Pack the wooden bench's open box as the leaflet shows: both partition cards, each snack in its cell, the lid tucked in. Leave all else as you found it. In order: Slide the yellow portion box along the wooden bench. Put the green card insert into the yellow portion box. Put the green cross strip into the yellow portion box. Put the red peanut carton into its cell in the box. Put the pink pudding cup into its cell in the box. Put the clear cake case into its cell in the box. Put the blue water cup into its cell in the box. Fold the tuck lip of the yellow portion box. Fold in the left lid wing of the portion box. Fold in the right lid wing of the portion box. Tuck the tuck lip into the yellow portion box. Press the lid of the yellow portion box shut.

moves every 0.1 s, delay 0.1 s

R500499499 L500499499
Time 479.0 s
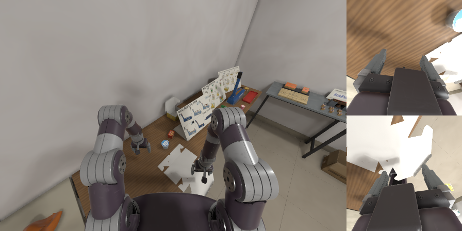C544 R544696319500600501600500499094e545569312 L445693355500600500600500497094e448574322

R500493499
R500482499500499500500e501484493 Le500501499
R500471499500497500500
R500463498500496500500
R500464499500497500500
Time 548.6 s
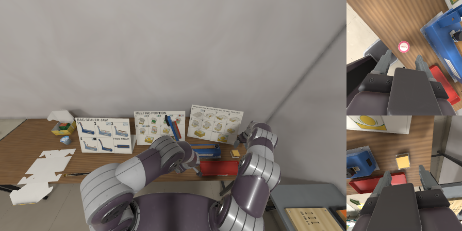C544 R628696366500600500600500502076e593604318 L513695329480595523576500565067e495582291

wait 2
R499499499
R499501499 L499501499
R498512498e503507502 L496511502
R497524497e503513505 L493523505
R496533497 L492531507
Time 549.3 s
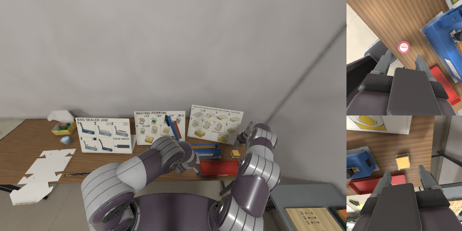C544 R628699367500600500600500502076e593605318 L513697330480595523576500565067e495584292

R497535498 L492532507
R498529498 L493528506
R498523498 L494523504
R499513498 L496513502
hold
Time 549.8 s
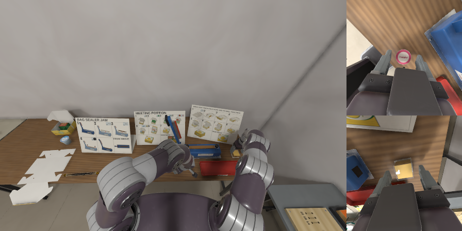C544 R627715365500600500600500502076e594617319 L509713333479595523576501566067e497597297

hold
hold
hold
hold
R499498500500500500472 L499499499500500500471
hold
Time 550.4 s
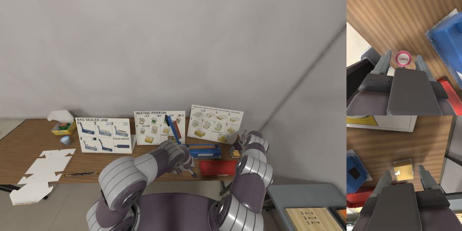C544 R627717365500600500600500502076e594618319 L509714333480595523576500565067e497597297

R499499499
hold
hold
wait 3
R498486498 L499490499
R495472497500498500500 L499479498
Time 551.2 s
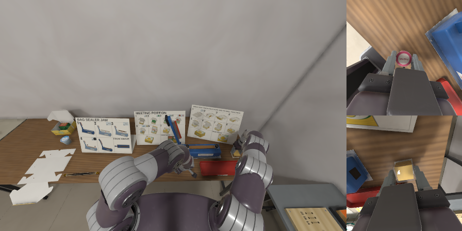C544 R627716366500600500600500502053e594618319 L509714333480595523576500565043e497597297

R485463491500493500500 L499472492500503499500
R473464483500488500500 L498471485499505499500
R465466477500485500500 L498476483499506500500
R462468473499483501500 L498484484499506500500
R463471470499482501500 L499493490500504500500
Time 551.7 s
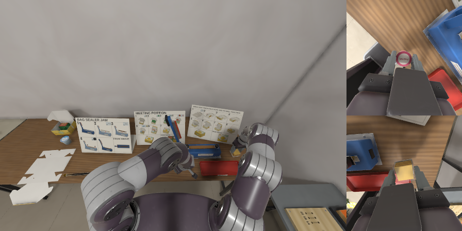C544 R617701360501600501598499518053e589595317 L509701329482595524580499560043e493585292

R464473467499482501500 L500497496
R467476462499482501500
R469478458499482501500
R472480455499482500500 L499499499500500500500
R473480454499482500500
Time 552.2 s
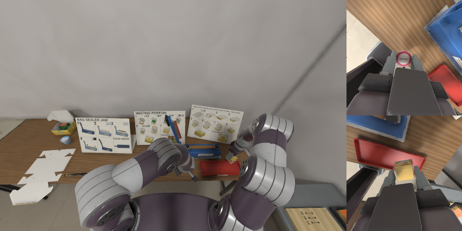C544 R600688341500600501587499549053e579573307 L509699326483595525582500558043e493583290

R473480454499482501500
R474481456499483501500
R478485463500485500500
R483488471500488500500
R491493484
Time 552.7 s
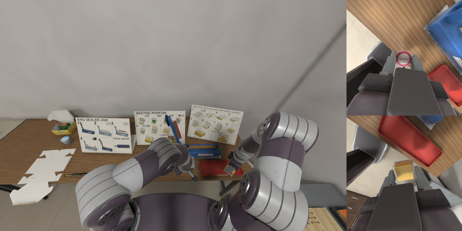C544 R587679319501600501568499573053e571558293 L509699326483595524582500558043e493584290

R497497495
R499499499
hold
hold
hold
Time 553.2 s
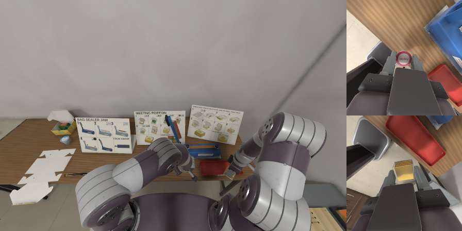C544 R585677315500600500564500577053e569556290 L509699326483595525582500558043e493584290

hold
B501504500
B502509500
B502513500
B503518501
B504523501
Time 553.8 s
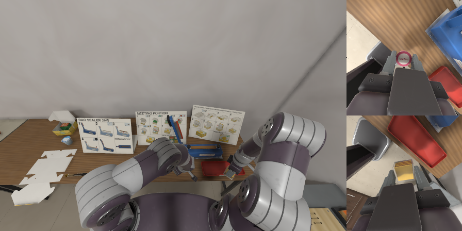C544 R584677315500600501564500577053e569556290 L509699326483595524582500558043e493583290

B505527501
B506531501
B506535501
B507540501
B508544501
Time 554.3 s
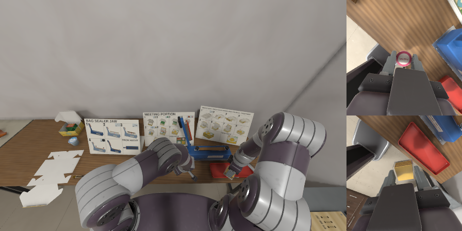C544 R584677315500600501564500577053e570556289 L509699326483595524582500558043e494583290

B509547501
B509551501
B510554501
B511558501
B511560502
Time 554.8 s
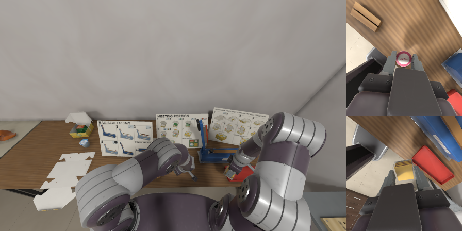C544 R584677315500600501564500577053e572556289 L509699326483595525582500558043e495584290

B511564502
B512566502
B512568502
B512570502
B513570501
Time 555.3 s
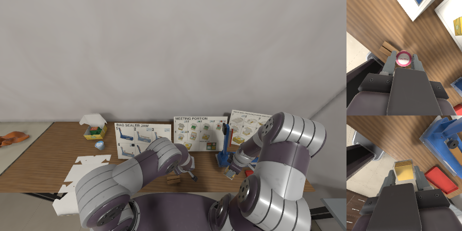C544 R585677315500600501564500577053e573556289 L509699326483595525582500558043e496583290

B514573501
B513573502
B513574502
B513574502
B514576502
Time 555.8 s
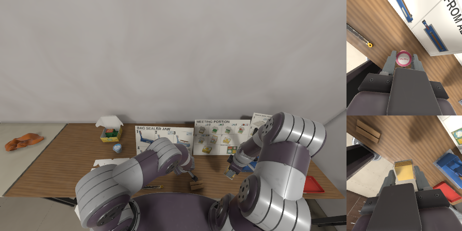C544 R585677315500600501564499577053e573556289 L509699326483595524582500558043e497584289

B514575502
B513574502
B513573502
B513573502
B513571502
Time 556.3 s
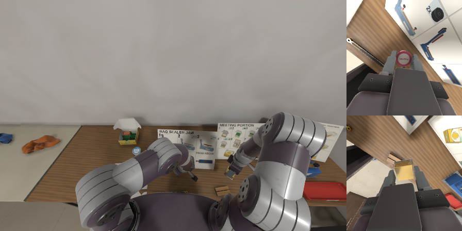C544 R585677315500600501564500577053e573556289 L509699326483595525582500558043e497584289

B512569502
B512568501
B512567501
B512564502
B511562502
